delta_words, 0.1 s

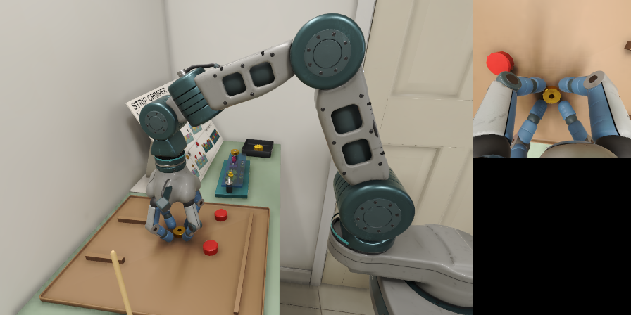R -131 409 474, 0 100 0, -74 0 67, 35, tips 0 -27 157, 27 0 156, 0 28 156, -25 0 157. Base. Camera 1232, 0 44 90, 100 0 0

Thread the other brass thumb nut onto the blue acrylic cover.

R right 0 tipaway 0 close 10t500503501i492500501m500492501r503500501 B500500500
